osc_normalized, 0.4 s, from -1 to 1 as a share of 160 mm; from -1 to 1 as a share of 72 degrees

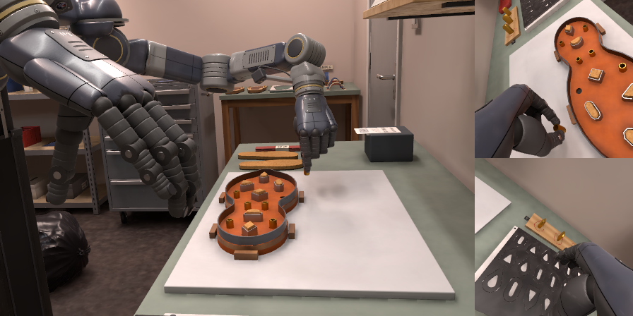R 418 -442 215, 0 0 -100, 100 0 0, 96, tips 15 -12 123, 21 106 124, 4 106 125, -13 107 122, -28 104 102. L 540 141 81, -3 14 -99, -22 96 14, 0, tips 15 -36 124, 16 -59 126, 7 -45 63, -10 -42 56, -22 -41 51. Base. Camera 593 -780 331, -20 95 -24, 98 20 -6

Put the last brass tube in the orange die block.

[0.000, -0.005, -0.002, 0.000, 0.000, 0.000, -1.00, 0.000, 0.000, 0.000, 0.000, 0.000, 0.000, 0.000, 0.000, 0.000, 0.000, 0.000, 0.000, 0.000, 0.000, 0.000, -0.233, -0.368, -0.041, 0.040, 0.002, -0.360, 1.00, 0.000, 0.000, 0.000, 0.000, 0.000, 0.000, 0.000, 0.001, -0.006, -0.002, -0.008, -0.006, -0.002, -0.004, -0.006, 0.000, 0.000, 0.000]
